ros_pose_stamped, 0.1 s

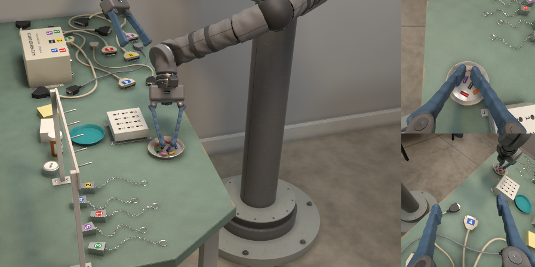R 453 -241 147, 14 77 -62, 92 13 38, 124. L 695 100 37, 50 45 -74, 67 -74 0, 11. Camera 1866 1102 1128, -66 -50 -57, -62 79 3
right_pose: {position: {x: 0.4533, y: -0.2409, z: 0.1473}, orientation: {x: -0.529, y: -0.729, z: -0.392, w: 0.186}}
right_gripper: {position: 0.1240}
left_pose: {position: {x: 0.6948, y: 0.1004, z: 0.0371}, orientation: {x: -0.871, y: -0.336, z: -0.336, w: 0.129}}
left_gripper: {position: 0.0110}

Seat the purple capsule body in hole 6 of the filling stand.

left_pose: {position: {x: 0.6935, y: 0.1004, z: 0.0349}, orientation: {x: -0.868, y: -0.330, z: -0.347, w: 0.131}}
